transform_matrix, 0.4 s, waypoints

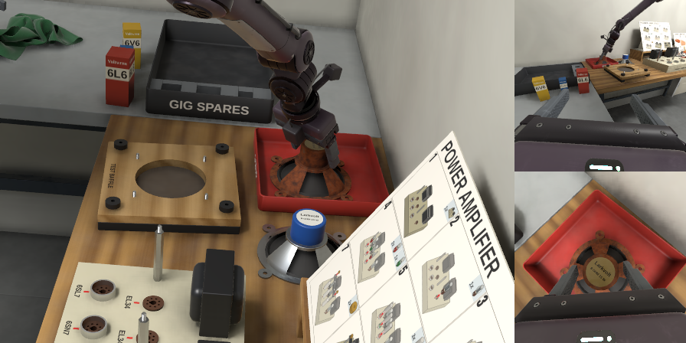R 671 -340 66, 48 1 -88, 2 -100 0, 80. L 408 350 162, 38 -91 -15, -93 -37 -8, 110. Base. Camera -425 -1094 840, 66 53 -53, 67 -73 10
right matrix: 0.876 0.021 0.482 0.671 0.018 -1.000 0.010 -0.340 0.482 -0.001 -0.876 0.066; gripper: 0.080
left matrix: -0.021 -0.926 0.377 0.408 -0.173 -0.368 -0.913 0.350 0.985 -0.085 -0.153 0.162; gripper: 0.110
base: 0.000 0.000 0.000

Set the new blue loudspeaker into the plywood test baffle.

right matrix: 0.880 0.002 0.475 0.657 0.001 -1.000 0.002 -0.349 0.475 -0.002 -0.880 0.112
left matrix: -0.022 -0.926 0.378 0.408 -0.174 -0.369 -0.913 0.350 0.984 -0.086 -0.153 0.162
